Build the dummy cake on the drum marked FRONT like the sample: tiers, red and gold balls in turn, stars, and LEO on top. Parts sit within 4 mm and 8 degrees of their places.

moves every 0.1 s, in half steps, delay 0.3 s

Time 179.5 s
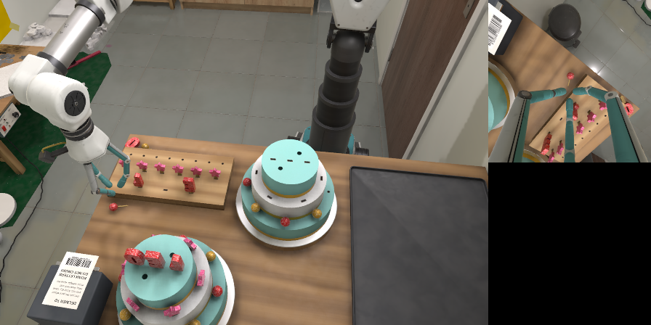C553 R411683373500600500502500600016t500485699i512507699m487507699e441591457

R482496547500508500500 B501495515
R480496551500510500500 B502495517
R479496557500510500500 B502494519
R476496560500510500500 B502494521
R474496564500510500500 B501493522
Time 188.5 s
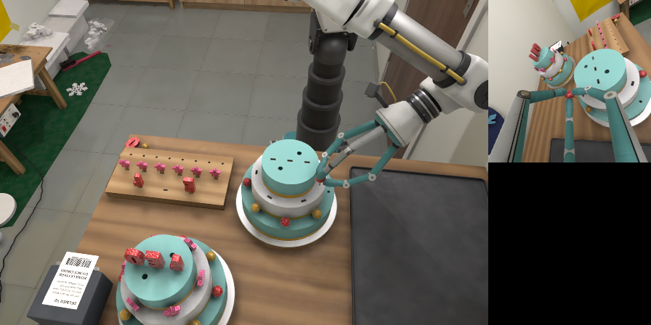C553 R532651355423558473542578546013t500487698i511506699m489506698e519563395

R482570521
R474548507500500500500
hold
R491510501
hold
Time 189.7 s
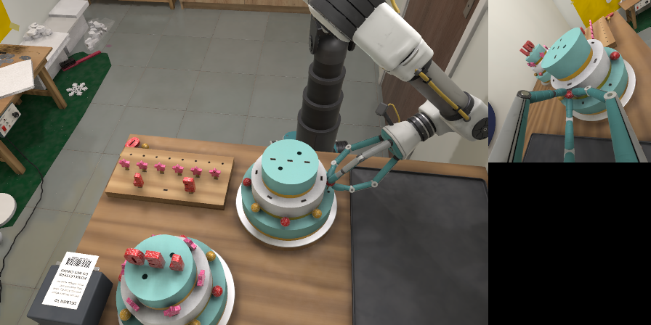C553 R542674368416544468529586542013t500487698i511506698m489506698e538581394

Rt500505499
R502500501
hold
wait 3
R502498505
R504500506
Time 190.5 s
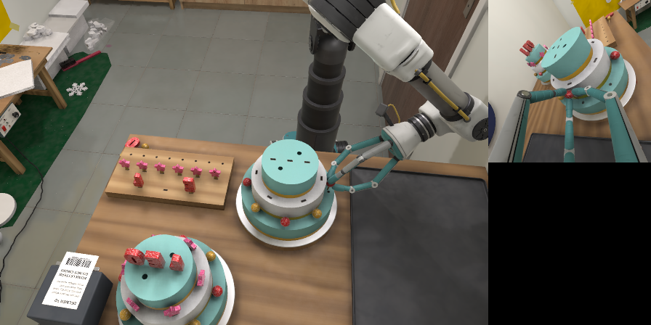C553 R542674368416544468529586542013t500486698i511505698m489506698e538581394

R507504509
R508506512
R507506511
R505504508
R504504506
R503506503
R501506503
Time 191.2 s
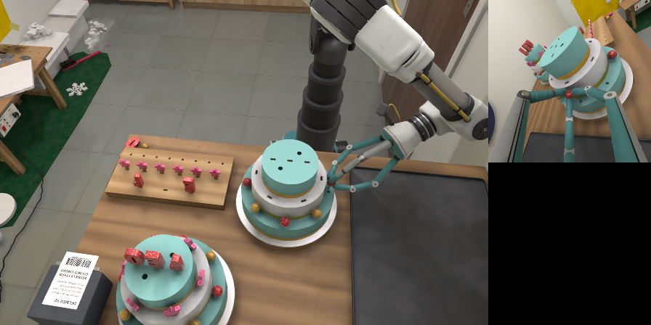C553 R543675369416544468529586542013t500486698i511505698m489506698e539582394

R502506501
R501504498
hold
R499500497
R496500499
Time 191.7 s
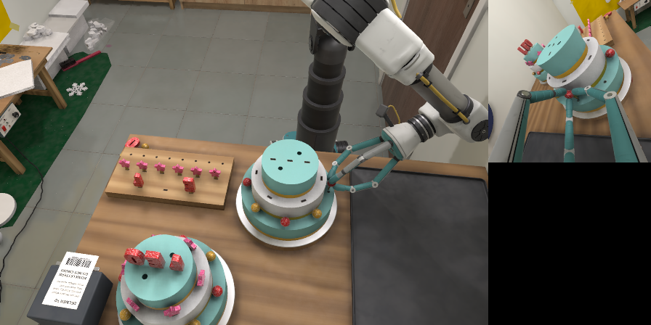C553 R543677370416544468529586542013t500486698i511505698m489506698e539583394

R496500500
R498500506
R502500507
R504502506
R506504502501500503500
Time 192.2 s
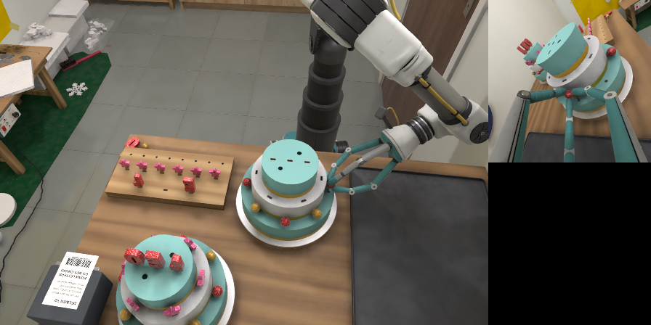C553 R542677369416544468529586542013t500486698i511505698m489506698e539584394

R504506500
R502506501
R502506501
R501508503
R501508503
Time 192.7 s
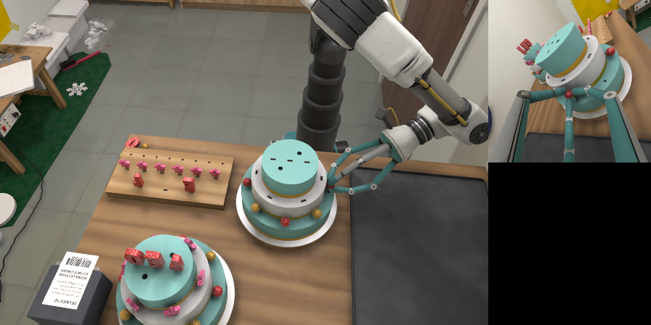C553 R543678369416543468528586542013t500486699i511505698m489506698e540585394

R501498503m508496497
hold
Rt500509498i492497497m507497497
R501496503
hold
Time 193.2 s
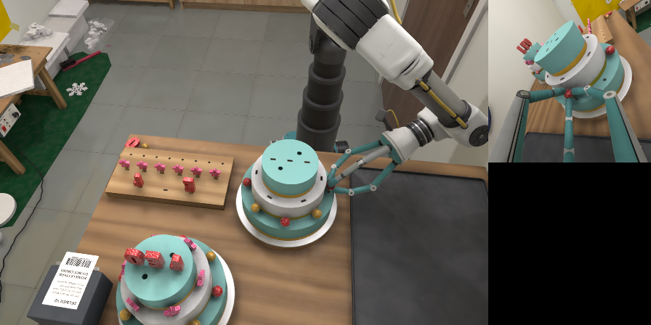C553 R543679369415543468528586542013t500484699i511504698m489504698e540586394

Rt500507498i492495497m508495497
hold
R501500503
hold
R501502503
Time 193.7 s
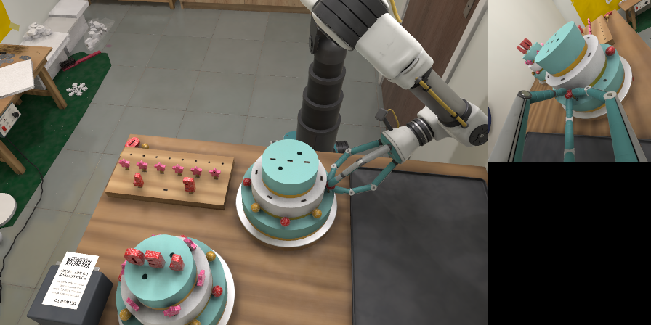C553 R543678369416543468528586543012t500486699i510505698m489505698e540585394

R502502505
hold
hold
R501500503
hold
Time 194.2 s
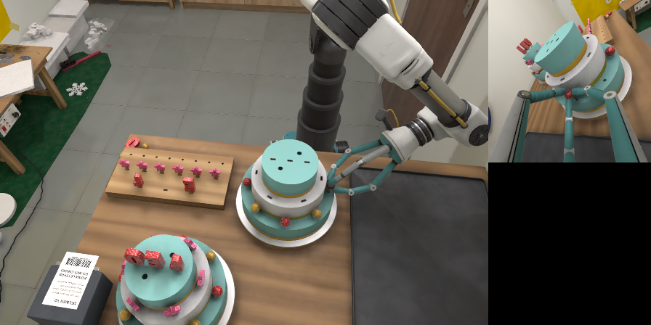C553 R543679369416543468528586543012t500486699i510505698m489505698e540585394

hold
R501496503
R501492503
R501486503
R502482501
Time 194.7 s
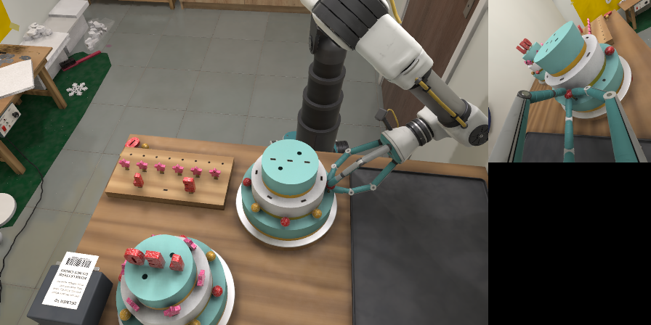C553 R543679370416543468528586543012t500486699i510505698m489505698e540586394

R502482501
R502484501
R501488503
hold
R501494503
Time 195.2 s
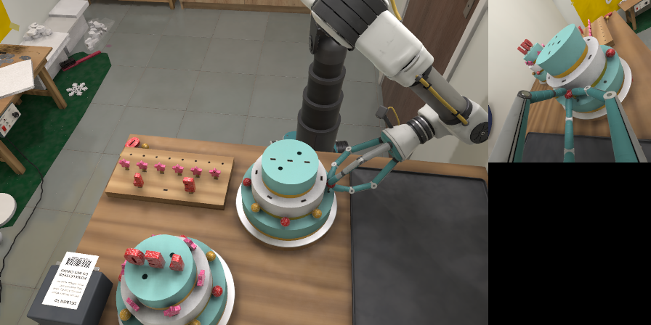C553 R543677370416543468528586543012t500486699i510505698m489505698e539584394

hold
hold
Ri493494497
hold
hold
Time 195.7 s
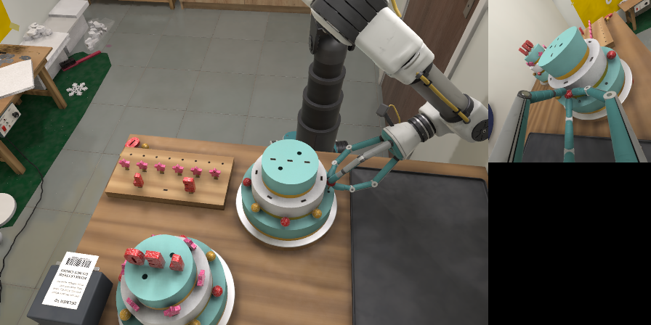C553 R543675370416543468528586543012t500486699i510505698m489505698e539583394

hold
R503500503498500499500
R507502505494500498500
R507504505
R505504504494500498500
R501504503
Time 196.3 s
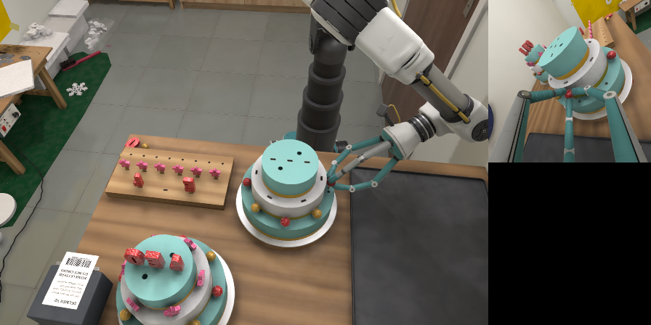C553 R543675369416543468528586543012t500486699i511504698m489505698e539583394

R499504502
R498502499
R498502499
R498502499
R501502503
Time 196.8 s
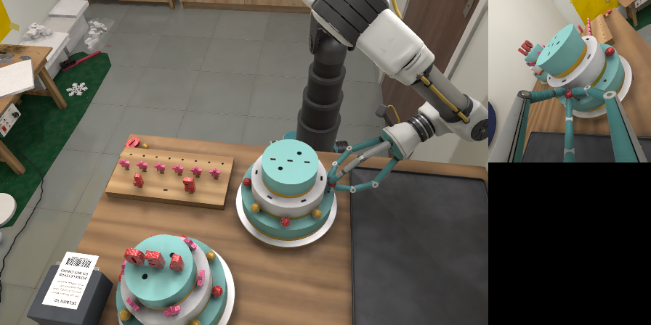C553 R543677370416543467529587540012t500486699i511504698m489505698e539584394

R503502503
R505502504i492495497m507494497
hold
R502502505
R500502504
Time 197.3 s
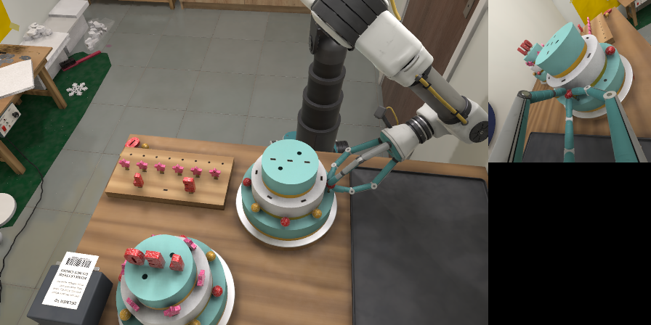C553 R543677369416543467529587540012t500486699i511504698m489505698e539584394

R499502502
hold
R501500498
R502500501
R501502503
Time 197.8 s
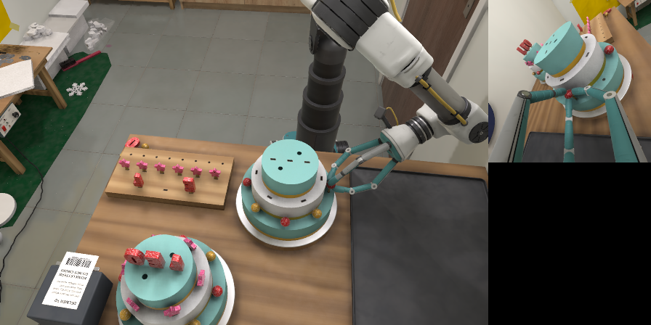C553 R543678370416543467529587540012t500486699i511505698m489505698e540585394

R503504503
R501504503
R501504503
R501504503
R501504503
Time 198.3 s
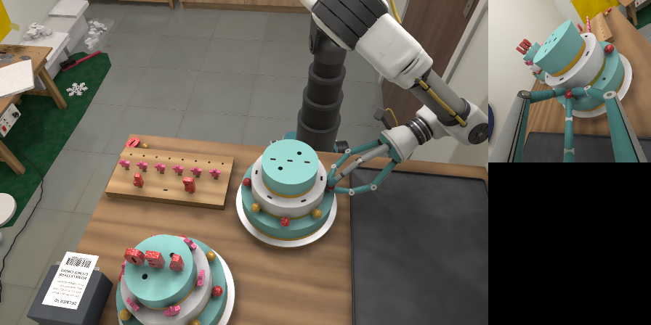C553 R543679369416543467529587540012t500486699i511505698m489505698e540585394

hold
hold
hold
Rt500506498i494496498m506496498
Rt500502499i498499499m502499499
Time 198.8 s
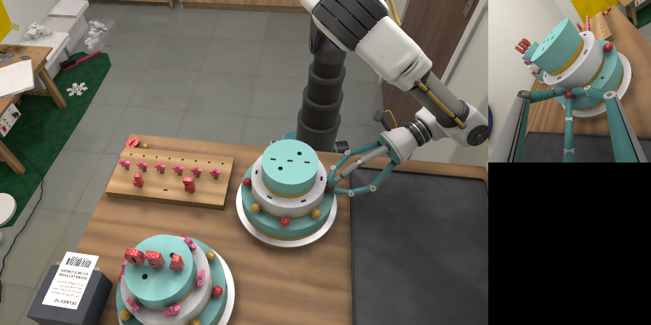C553 R543680370416543467529587540013t500486699i511505698m489505698e540586394

Rt500499500i501500500m499500500
Rt500499500i501501500m499500500
Rt500498500i502501500m499501500
Rt500498500i502501500m498501500
Rt500497500i502501500m498501500
Rt500498500
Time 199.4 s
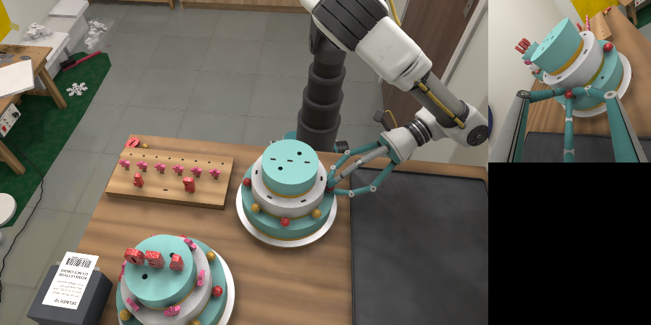C553 R543680370416543467529587540016t500484699i512506699m487506699e540586394

Ri503502500m498502500
Ri503502500
R503496503i502502501m498502501
R507494505t500499501i501502501m499502501
R514490507
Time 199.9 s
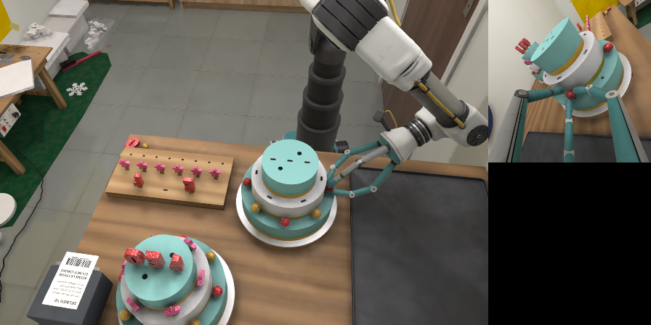C553 R543680370416543467529587540022t500481699i515507699m485507699e540586394

R531482514
R546466519501500498500
R543438522504498495500
R525408520506498489500
R485376512511498481500e434374505
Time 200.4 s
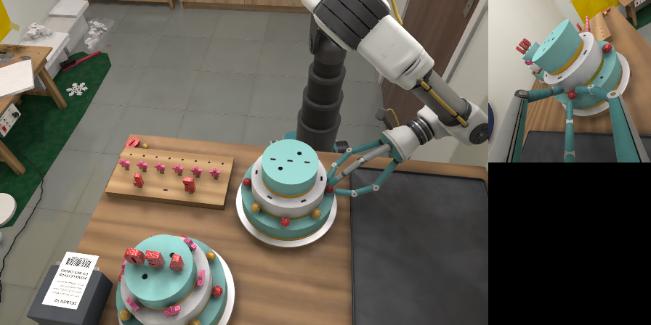C553 R545679370416543467529587540027t500480700i517510700m483510700e541586395

R447356504516498474500e383340512
R412350497519498466500e330338520
R388360497522496463500e290362531
R365378495522496463500
R351396494520496463500
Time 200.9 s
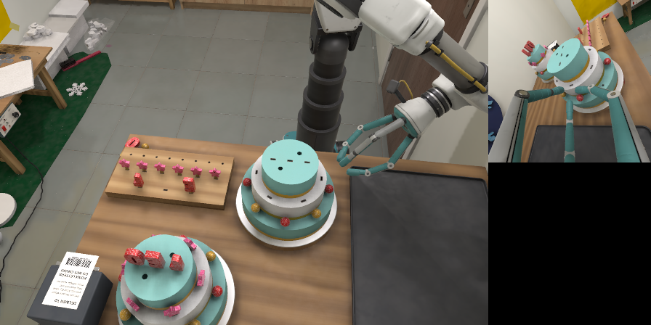C553 R547661373421553468536582545027t500480700i517510700m483510700e534568396

R338422495520496463500
R329446494520496463500
R324474497520494463500e256532610
R324498497520494463500e273568618
R326522497518494464500e294596624
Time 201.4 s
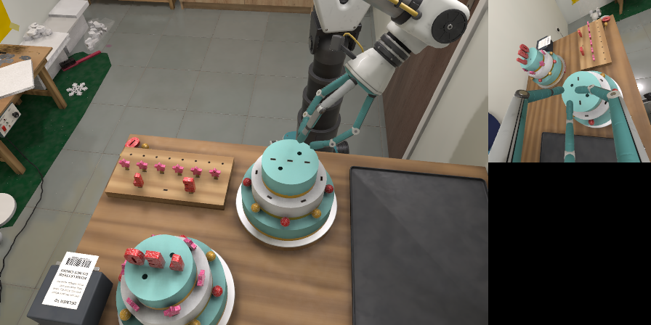C553 R521639372439576475554562557027t500480700i517510700m483510700e486546406

R328542498518494464500e320616627
R332560497518494464500e351622626
R336572499518492462500e377626625
R341582498517492461500e404624614
R347590499516492463500e430614598
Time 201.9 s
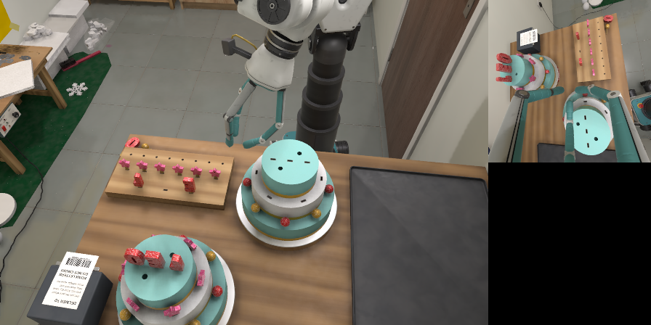C553 R490639371461591484564539566027t500480700i517510700m483510700e440559430

R355594499514494467500e451594580
R368594500510494472500
R389582501507496481500
R412568501504498489500
R448542502
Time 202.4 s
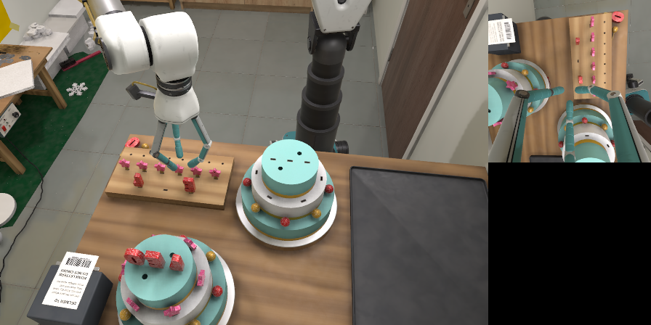C553 R455657371491600497567509573027t500480700i517510700m483510700e420582451

R476522502
hold
R499498502
R501496503
hold
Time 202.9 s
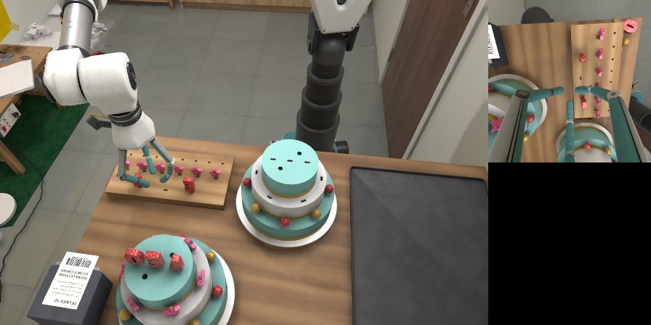C553 R439671371501600501567499575027t500480700i517510700m483510700e418589457

hold
B500500499
B499503491
B498507475
B498512458
B497515445
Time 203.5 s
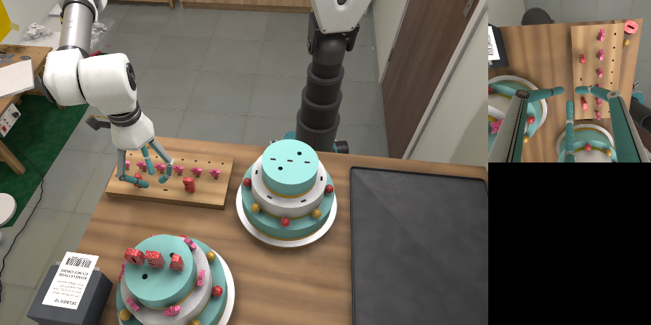C553 R438671371500600501567500574027t500480700i517510700m483510700e418589457

B497518437
B496519434
B496518437
B497515445
B498511457
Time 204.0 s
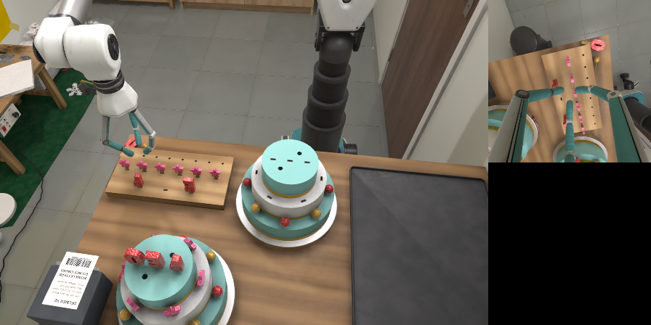C553 R424671397500600500579500561027t500480700i517510700m483510700e419589482

B498507473
hold
hold
hold
hold
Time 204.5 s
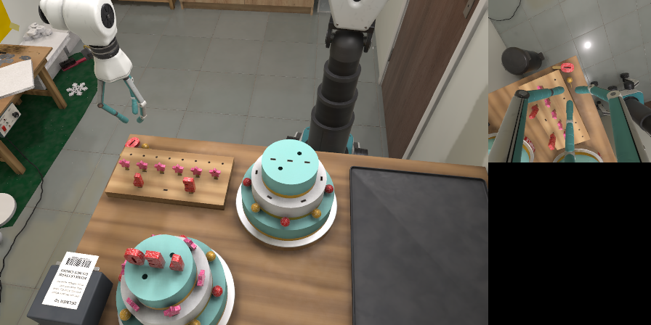C553 R417671422500600500588500547027t500480700i517510700m483510700e426589510

hold
hold
hold
hold
hold
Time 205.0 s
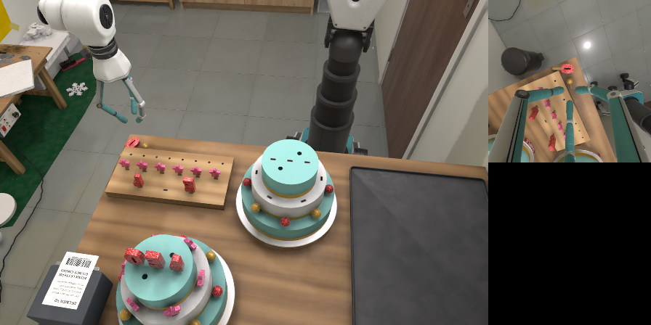C553 R417671422500600500588500547027t500480700i517510700m483510700e426589510

R504522502t500501500i499499500m501499500
R504550502
R504580502
R504594500
R504586500
R504568502
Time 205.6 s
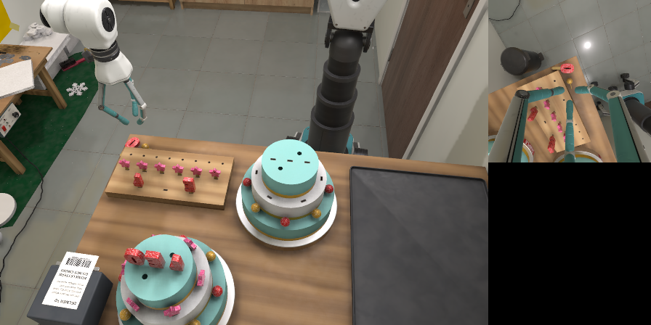C553 R417674422500600501588500547025t500481700i516509700m484509700e426590509

R504542502
hold
hold
R502498502
hold
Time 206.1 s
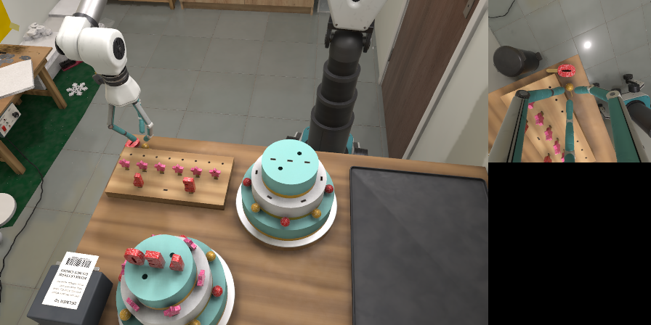C553 R417690421500600501588499547024t500481700i516509700m484509700e426592506

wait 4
R502502502t500506500i495497500m505497500
R502506502
R502510502t500506500i495497500m505497500
R502512502t500505500i495497500m505497500
R502512502t500505498i494497498m506497498
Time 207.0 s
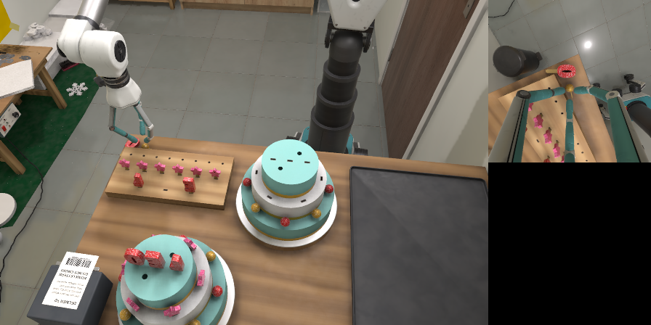C553 R417692421500600500588500547019t500484700i514508700m486508700e426592506

R502512502t500503500i498499500m502499500
R504510502
R504510502
R504508502
R502508502
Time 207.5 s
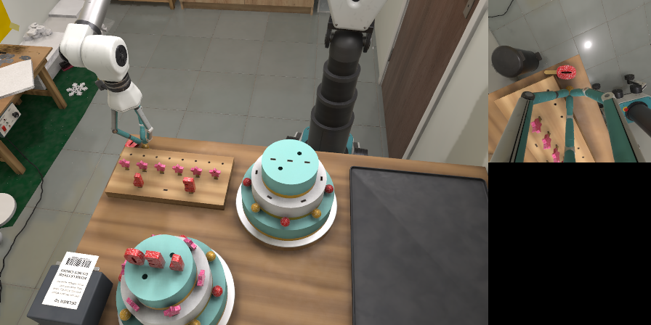C553 R417695422500600501588500547004t500491699i507504699m493504699e426593506

R502508502
R502506502
hold
Re500514506
Re502514504
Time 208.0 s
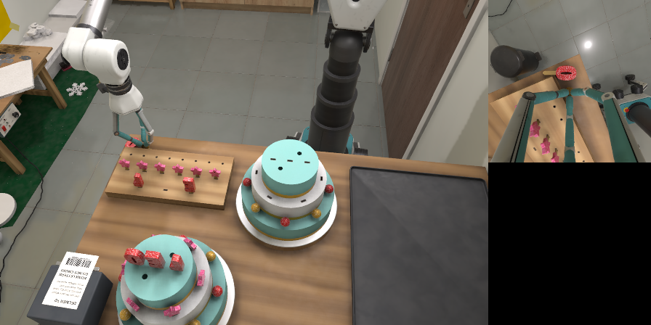C553 R417697422500600501588500547005t500491700i508505700m492505700e426593505

hold
hold
hold
R504496500
hold
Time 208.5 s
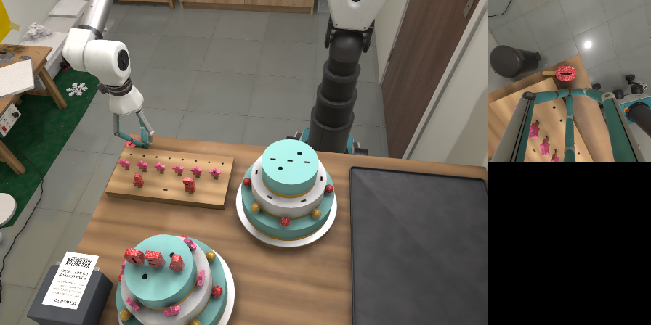C553 R417698422500600501588500547005t500491700i508505700m492505700e426595505

hold
R504500502
hold
R502502502
R504502504
R508502508
R510502514
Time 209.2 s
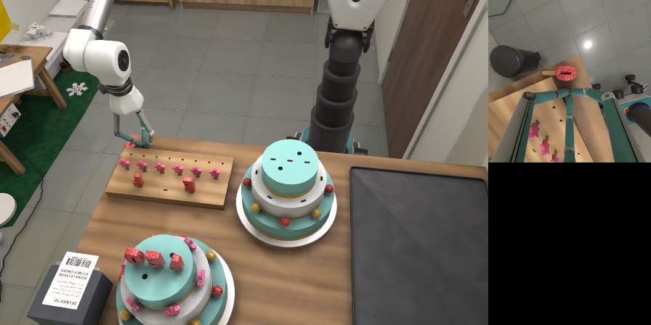C553 R417698422500600500588500547005t500491700i508505700m492505700e426595505

R512500516
R512500518
R512498518
R512498518i499500500m501499500
R512500518
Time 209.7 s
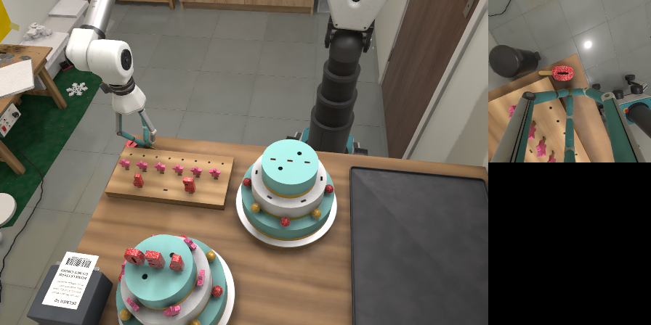C553 R418698423500600500588500547006t500491700i508505700m492505700e426595507

R512500514t500500499
hold
R506500506
hold
hold
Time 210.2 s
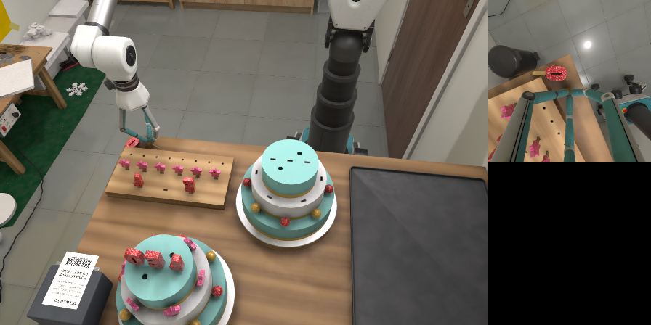C553 R420698426500600500588500547005t500490699i507505700m492504700e426596510

hold
hold
hold
R502492502t500496501i504502500m496503500
R502486502t500493501i506503500m494504499
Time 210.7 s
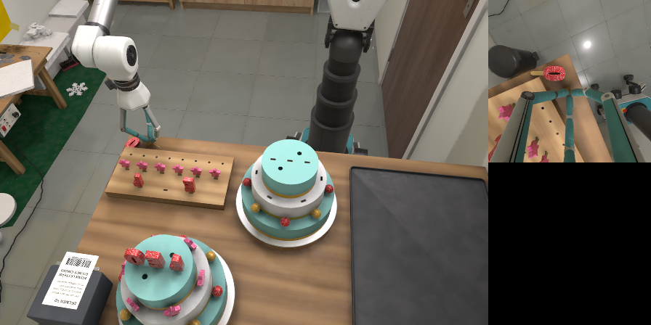C553 R420699427500600500588500547005t500491699i507505700m492504700e426596511

R502474500t500493501
R504462498t500497500m497501500
R516450492m500500501
R528442486t500501500
R536438482t500501500
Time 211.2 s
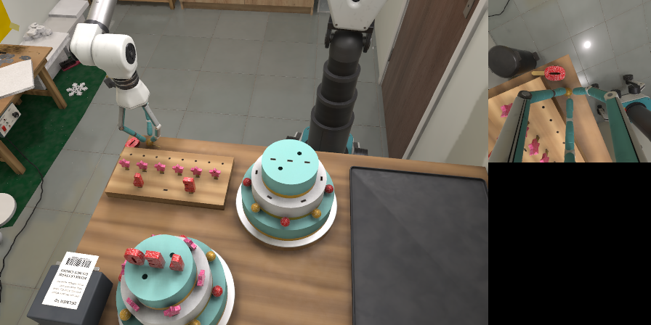C553 R420697427500600501588500547018t500484700i513507700m487508699e426596511

R536440480
R528454484
R520470490
R512484496500500500500
hold
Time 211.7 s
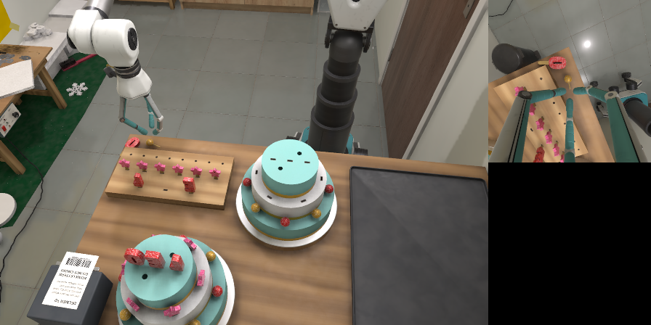C553 R425685424500600500588500547017t500485700i513508700m487508700e426594511

hold
hold
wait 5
R492502506496468494500t500495500i504502500m496502500
R484508508494436486500i504503500m495503500
R476512512490410482500i504502500
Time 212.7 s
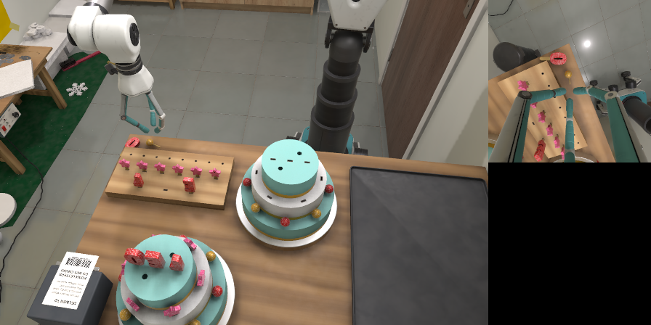C553 R427683422500600500588500547017t500485700i513508700m487508700e426594510

R476514510488400480500
R476512510482396480500
R478512510480394482500
R478512510476396482500
R478512510472396482500
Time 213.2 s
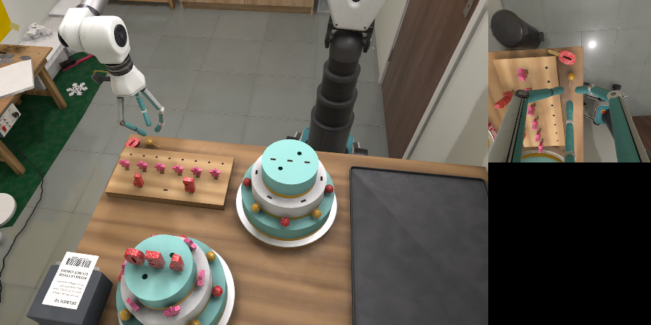C553 R424685424509600498561496579028t500480700i518510700m482510700e426595512

R478514508468396484500e498502492
R478514508464398484500
R478514508462398486500
R478516510460400486500
R480516510456400486500
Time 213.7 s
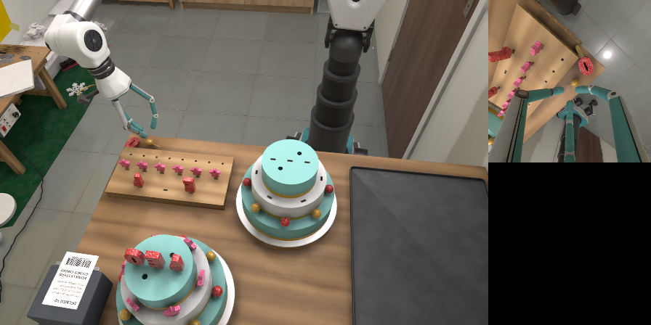C553 R420688425526596495492507599028t500480700i518510700m482510700e426597513

R482518508454404486500
R488522508456416490500
R494528506462432492500
R500522504474456496500
hold
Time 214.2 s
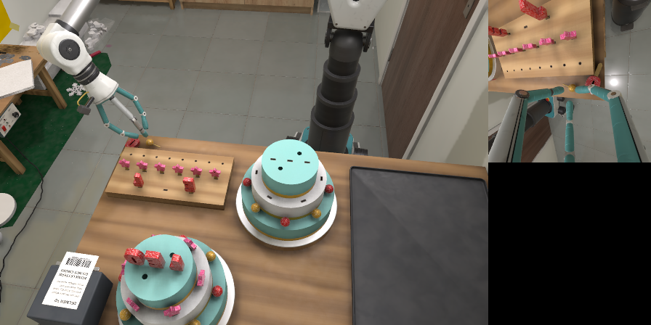C553 R417691426540591492437533571028t500480700i518510700m482510700e426598509

hold
hold
hold
hold
hold
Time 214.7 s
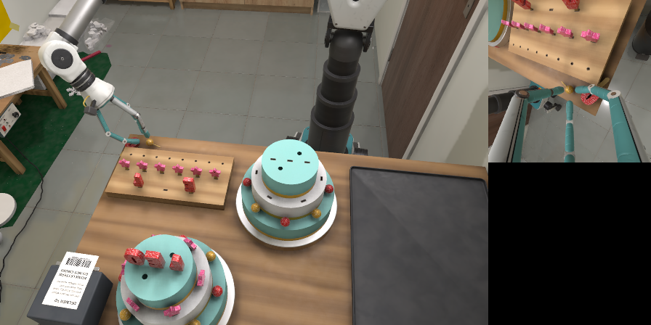C553 R415695427548587490419548534028t500480700i518510700m482510700e426601506

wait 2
R508506500
R512514500
R518522498
R518522498
R516520498
R512514500
R510508500
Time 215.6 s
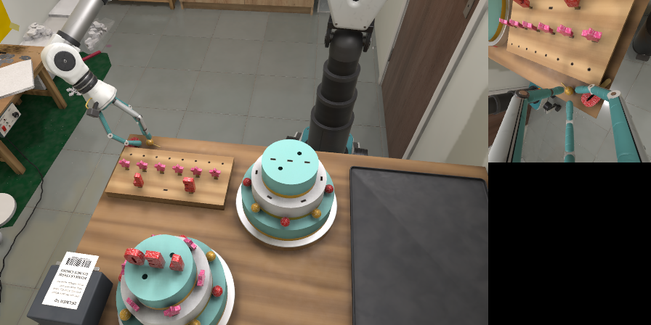C553 R417698426547588490419548534028t500480700i518510700m482510700e426601506

R508506500i503502501
Ri504502501
Ri504501501
Ri504501501
Ri504501500
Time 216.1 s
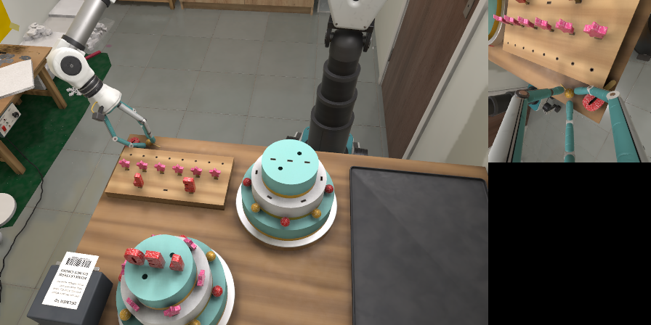C553 R418701426547588490419548534026t500480700i515510699m482510700e426602506

hold
hold
hold
Rt500505500i497498501m505497500
Rt500506499i496498500
